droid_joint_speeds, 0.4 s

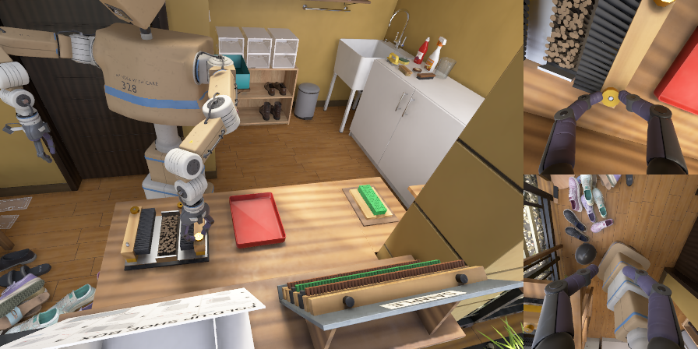R joints 113 44 -118 119 -72 8 -45, 341 -299 985, 0 0 -100, -88 -47 0, 36, tips 0 -26 146, 0 26 147. L joints 91 23 -111 46 -75 15 73, 500 344 917, -1 0 -100, -74 67 1, 21, tips 0 19 145, 0 -19 146. Torso joints 563. Base. Camera 984 591 1689, -73 -9 -68, -19 98 8

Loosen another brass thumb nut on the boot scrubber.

[0.00, 0.00, 0.00, 0.01, 0.00, 0.00, 0.01, 0.72, 0.000, 0.000, 0.000, 0.000, 0.000, 0.000, -0.02, -0.01, 0.03, -0.04, -0.03, -0.01, 2.21, 0.95, 0.000, 0.000, 0.000, 0.000, 0.000, 0.000, 0.001, 0.000, 0.000, 0.000]
